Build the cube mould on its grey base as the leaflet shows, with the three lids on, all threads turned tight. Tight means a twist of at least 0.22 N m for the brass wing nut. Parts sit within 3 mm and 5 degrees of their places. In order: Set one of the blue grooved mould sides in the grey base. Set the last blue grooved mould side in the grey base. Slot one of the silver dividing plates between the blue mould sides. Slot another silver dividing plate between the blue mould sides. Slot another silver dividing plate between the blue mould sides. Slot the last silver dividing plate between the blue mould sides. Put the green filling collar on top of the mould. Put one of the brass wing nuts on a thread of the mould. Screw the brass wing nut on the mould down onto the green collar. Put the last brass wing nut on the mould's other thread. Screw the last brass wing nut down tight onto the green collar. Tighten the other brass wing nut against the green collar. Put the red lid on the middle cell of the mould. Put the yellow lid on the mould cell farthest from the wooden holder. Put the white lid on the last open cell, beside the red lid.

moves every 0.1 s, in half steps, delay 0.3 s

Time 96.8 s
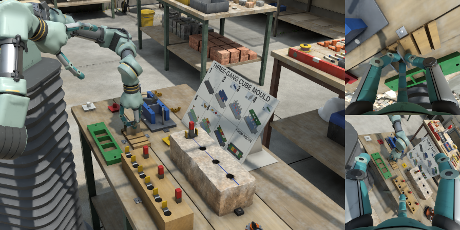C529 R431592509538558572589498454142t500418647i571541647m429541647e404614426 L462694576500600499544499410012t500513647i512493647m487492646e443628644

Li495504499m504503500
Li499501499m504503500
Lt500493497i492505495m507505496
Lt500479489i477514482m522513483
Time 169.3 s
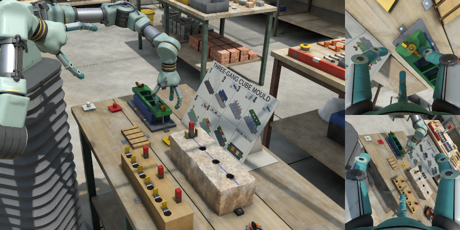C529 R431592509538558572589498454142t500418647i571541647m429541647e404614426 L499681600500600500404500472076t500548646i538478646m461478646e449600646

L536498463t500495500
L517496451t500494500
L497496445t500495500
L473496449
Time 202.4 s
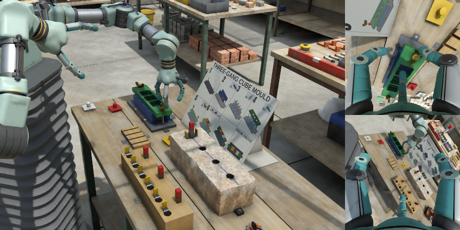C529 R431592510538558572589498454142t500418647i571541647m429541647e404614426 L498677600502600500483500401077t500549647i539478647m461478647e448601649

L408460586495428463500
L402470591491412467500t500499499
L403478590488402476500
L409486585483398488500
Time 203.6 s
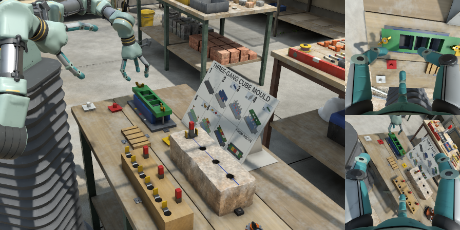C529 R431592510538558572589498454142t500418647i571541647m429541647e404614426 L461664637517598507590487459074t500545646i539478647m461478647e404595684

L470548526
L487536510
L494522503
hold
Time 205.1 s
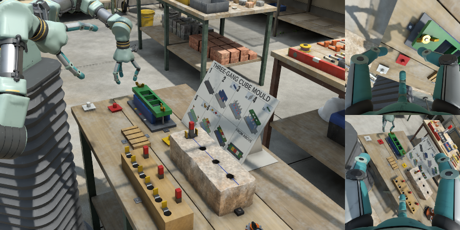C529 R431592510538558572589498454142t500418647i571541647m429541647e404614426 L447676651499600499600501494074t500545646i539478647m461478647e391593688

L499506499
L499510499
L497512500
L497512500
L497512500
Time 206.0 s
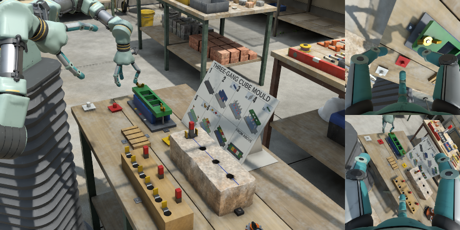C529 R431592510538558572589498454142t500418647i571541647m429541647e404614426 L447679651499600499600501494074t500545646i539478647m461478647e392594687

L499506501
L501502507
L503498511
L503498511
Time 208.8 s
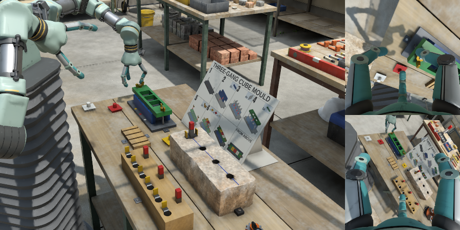C529 R431592510538558572589498454142t500418647i571541647m429541647e404614426 L455682657499600500600501495071t500541646i539478647m461478647e397595686

L516496479t500517501
L516496476t500518501
L516496473t500520501
L516496471
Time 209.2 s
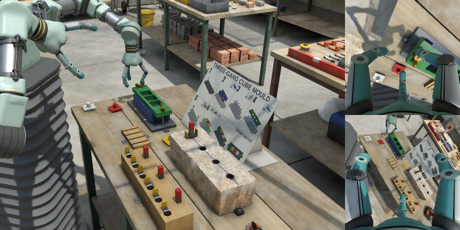C529 R431592510538558572589498454142t500418647i571541647m429541647e404614426 L456682656499600500600501496071t500540646i539478647m461478647e399596686

L499496499500500500500t500521501
Lt500522501
Lt500522500
Lt500512499
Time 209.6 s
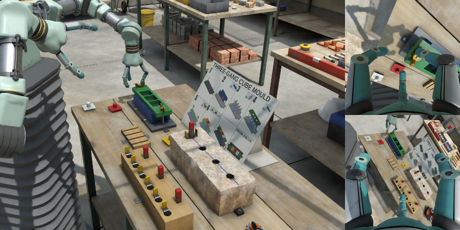C529 R431592510538558572589498454142t500418647i571541647m429541647e404614426 L456682655499600500600501497071t500540646i539478647m461478647e400596685

Lt500509499
Lt500507500
Lt500505500
Lt500503500
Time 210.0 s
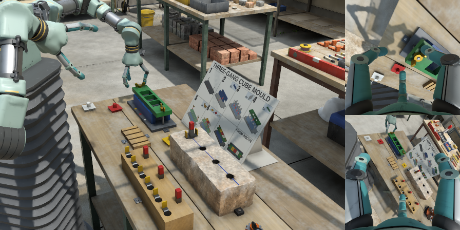C529 R431592509538558572589498454142t500418647i571541647m429541647e403614426 L456682656498600500600502499080t500553647i539478647m461478647e399596686

Lt500501500
L503494492500502500500t500500499
L502480493500488500500t500499500
L502466493501476499500t500498500
L500454494500476497500t500497500
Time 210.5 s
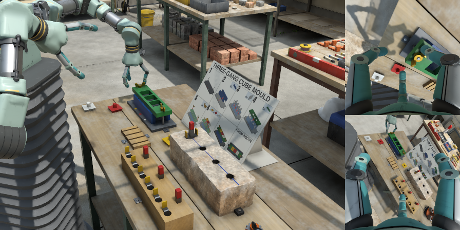C529 R431592510538558572589498454142t500418647i571541647m429541647e404614426 L456682656499600500600501498079t500552647i539478647m461478647e399596686

L497454497t500496500
L496466499500494500500t500496500
Lt500496500
hold
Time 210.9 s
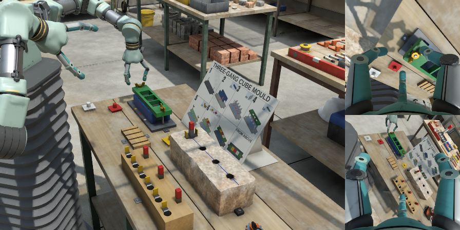C529 R431592509538558572589498454142t500418647i571541647m429541647e404614426 L456677655499600500600501509077t500549647i539478647m461478647e398595686

hold
hold
hold
hold
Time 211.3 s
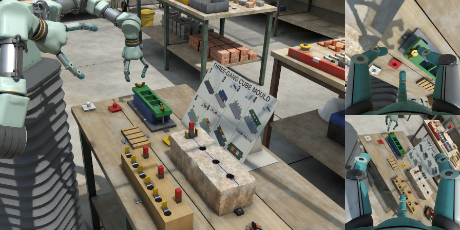C529 R431592510538558572589498454142t500418647i571541647m429541647e404614426 L456674655499600500599501511074t500545647i539478647m461478647e397594686

hold
L494498500
hold
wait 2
L499494499t500496500i496502500m504502500
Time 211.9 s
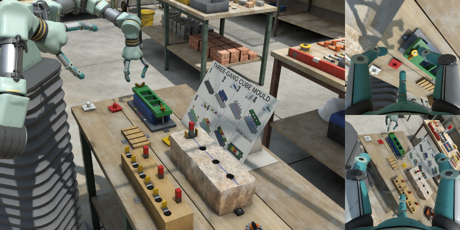C529 R431592510538558572589498454142t500418647i571541647m429541647e404614426 L456674655499600500599501511074t500545647i539478647m461478647e397594686

L499492499t500488500i490506500m511506500
Lt500488500i490506500
Lt500487500i490506500m511506500
Lt500489500i489506500m510506500
Lt500495498i494503498m506503498
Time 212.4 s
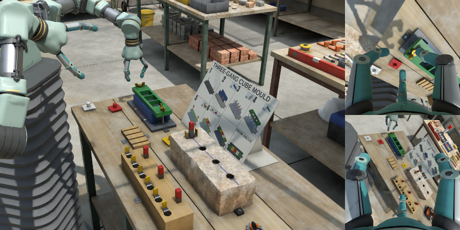C529 R431592510538558572589498454142t500418647i571541647m429541647e404614426 L456674655499600500599501511060t500537647i533481647m467481647e397594686

Lt500485494i482510492m519511492
L494498497499502499500t500498499i498501499m503502499
L483498486500508497500t500490497i489507496m512507495
L471500473499518496500t500505503i505497504m494496504
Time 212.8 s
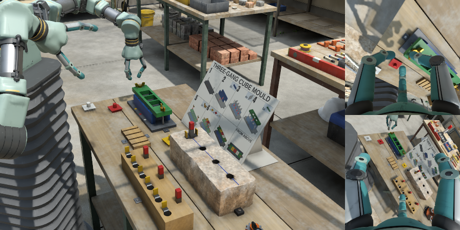C529 R431592510538558572589498454142t500418647i571541647m429541647e404614426 L456674655499600500599501511035t500525646i522487646m478487646e397594686

L461500460500536494500t500498500i496503499m504502499
L456500454496554493500t500506503i506496504m492496504
L453500451494574494500i505497502
L450500451490588496500
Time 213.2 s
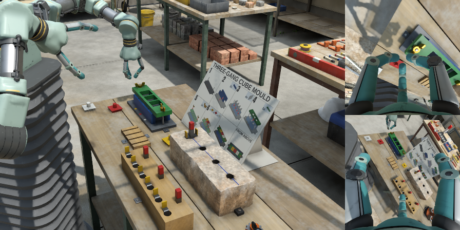C529 R431592510538558572589498454142t500418647i571541647m429541647e404614426 L454674653500600500600500505021t500520645i516491644m485491644e395594687

L453502451489596497500
L454504452486596497500m499499500
L457506455485588495500
L458510457483576494500
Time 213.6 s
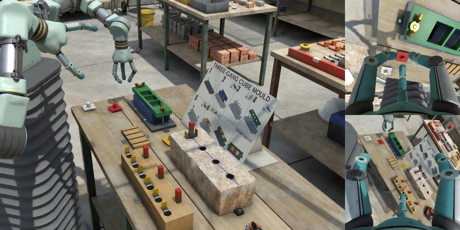C529 R431592510538558572589498454142t500418647i571541647m429541647e404614426 L446675645503600496593496463031t500523647i520488646m480489647e392593688

L461516462483558494500
L465526467486542494500e494506503
L476540478490524496500
L488552487
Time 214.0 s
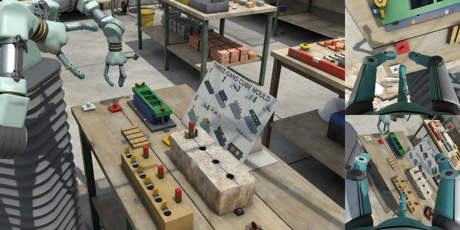C529 R431592510538558572589498454142t500418647i571541647m429541647e404614426 L439676637501599486563489423032t500524647i521488646m479488647e389591688

L496556496
L496552499
L497536500
L497518500
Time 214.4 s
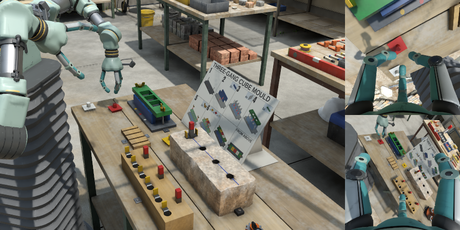C529 R431592510538558572589498454142t500418647i571541647m429541647e404614426 L436684634501598480551483416032t500524647i521488646m479488647e389593688

hold
hold
hold
hold
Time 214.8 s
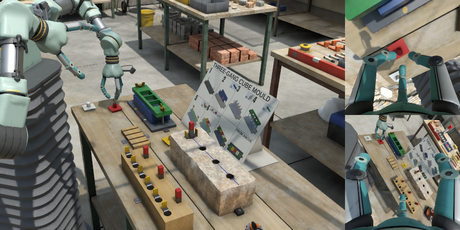C529 R431592510538558572589498454142t500418647i571541647m429541647e404614426 L436690634501598480551483416032t500524647i521488646m479488647e392595687

L499506499
L497516497501502501500
L497526497
L497532497
L497532500
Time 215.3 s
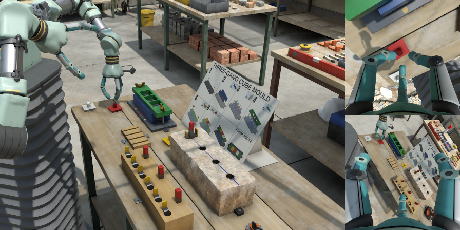C529 R431592510538558572589498454142t500418647i571541647m429541647e404614426 L436691634501598480551483416032t500524647i521488646m479488647e393595687

L497532500
L497526500
L497520497
L499510499
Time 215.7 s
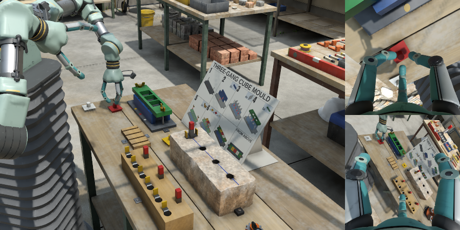C529 R431592510538558572589498454142t500418647i571541647m429541647e404614426 L436696634500598481551484415032t500524647i521488646m479488647e396597686

L499504499
hold
hold
hold
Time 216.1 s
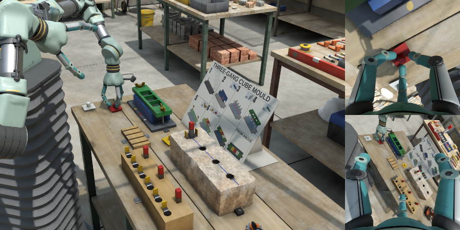C529 R431592510538558572589498454142t500418647i571541647m429541647e404614426 L436700634500598481551484415032t500524647i521488646m479488647e398598686

Lt500496500i497502500m504502500
Lt500495500i496502500
Lt500495500i496502500m504502500
Lt500495500i496502500m504502500
Lt500495500i496502500m504502500
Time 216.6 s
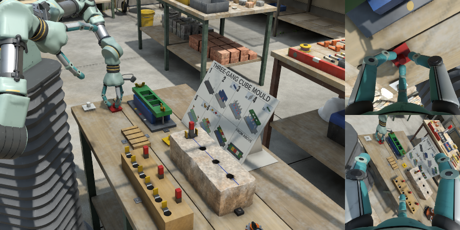C529 R431592510538558572589498454142t500418647i571541647m429541647e404614426 L436700633500598481551484415029t500522647i520489646m481489647e398599686

Lt500495500i496502500m504503500
Lt500495500i496503500m504503500
Lt500499500i500501500m501501500
Lt500494497i493504496m508504496
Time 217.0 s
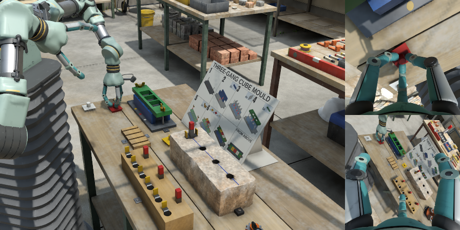C529 R431592510538558572589498454142t500418647i571541647m429541647e404614426 L436700633500598481551484415018t500515647i515491647m485491647e398599686

Lt500489493i486508491m515508491
L497494500t500485491i481511488m519511487
L497478500t500486492m518511488
L496456499
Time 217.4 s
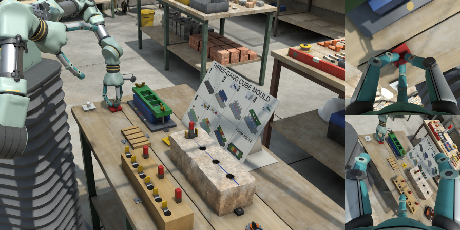C529 R431592510538558572589498454142t500418647i571541647m429541647e404614426 L436700633500598481551484415014t500513647i514492646m487492647e398599686

L499438499t500487493
L501428496
L519424493506500500500
L540424487510502499500
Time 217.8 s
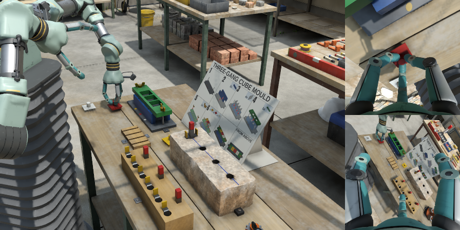C529 R431592510538558572589498454142t500418647i571541647m429541647e404614426 L436696634500598481551483415012t500512646i513492646m488493646e397597686

L573424477519504493500
L601424469524506488500
L621428464520508483500e597520468
L631434463512508483500e596514461
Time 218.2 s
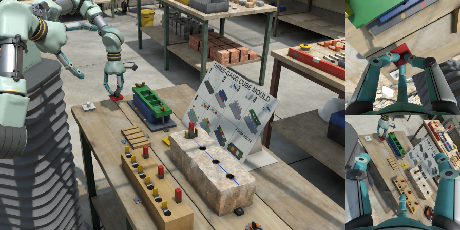C529 R431592510538558572589498454142t500418647i571541647m429541647e404614426 L440684633500599484550486415012t500512646i513492646m488493646e394595687

L627448467497508494500e591502459
L617464471486506508500e586508456
L595484478483506517500e576512458
L574500482486504514500e564516460
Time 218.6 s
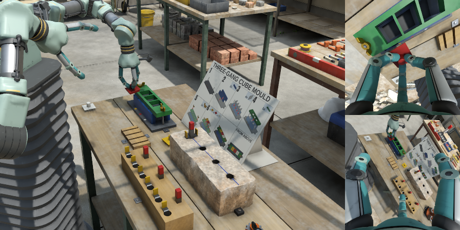C529 R432592510538558572589498454142t500418647i571541647m429541647e404614426 L460673627508599494545491411012t500512646i513492646m488493646e407598683

L543520487491502508500e546516470
L520532492e530512479
L503528497e513512490
L499514499
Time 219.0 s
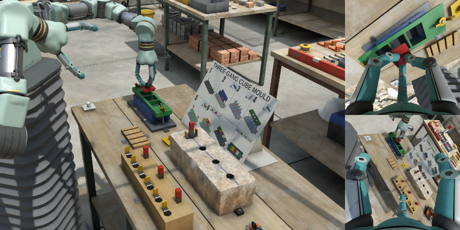C529 R431592510538558572589498454142t500418647i571541647m429541647e404614426 L476671624500599485543487411012t500512646i513492646m488493646e420599676

L497502500
hold
hold
hold
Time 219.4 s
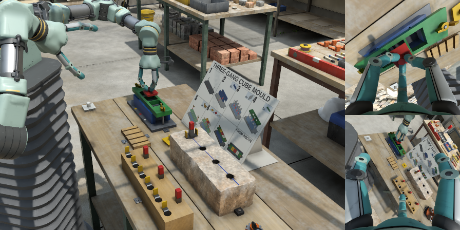C529 R431592510538558572589498454142t500418647i571541647m429541647e404614426 L478675623499599484544486411012t500512646i513492646m488493646e423601674

L497502497501502501500
L499506496504502501500
L499510496
L500512497504502501500
L499512499504502501500
L499512499
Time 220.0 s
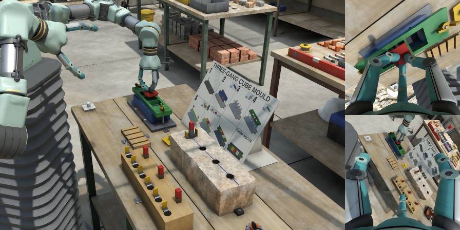C529 R431592510538558572589498454142t500418647i571541647m429541647e404614426 L478676623499599485543487411012t500512646i513492646m488493646e423601673

L497510497
L497510497
L497510497
L499510499
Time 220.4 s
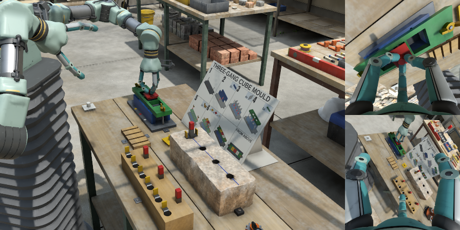C529 R431592510538558572589498454142t500418647i571541647m429541647e404614426 L478678623498599487542489410012t500512646i513492646m488493646e425602672

L497510500
L497508500
hold
hold
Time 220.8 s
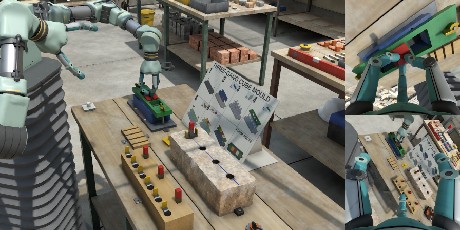C529 R431592510538558572589498454142t500418647i571541647m429541647e404614426 L478681623498599487542489410012t500512646i513492646m488493646e425603672

L497496500
hold
hold
Lt500487494i481509489m518509489
hold
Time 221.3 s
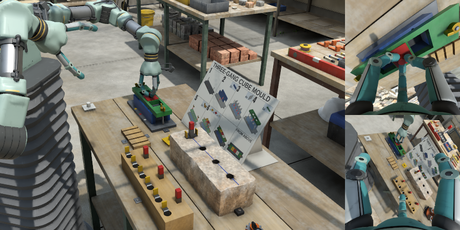C529 R431592510538558572589498454142t500418647i571541647m429541647e404614426 L478682623498599487542489410012t500512646i513492646m488493646e425604672

hold
Lt500494497i490505495m509505495
L496494499t500500499i500501500m500501500
Lt500502500i501500500m499500500
L497490500t500502500i502499500m498499500
L499478499t500503500i503498500m497498500
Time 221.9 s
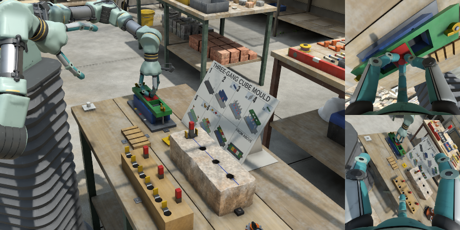C529 R431592510538558572589498454142t500418647i571541647m429541647e404614426 L478682623498599487542489410013t500513646i513492646m487492646e425603672

L499460499t500508500i506496500m494496500
L497446494i505497500
L500438489501500496500t500506500
L506444469504502490500
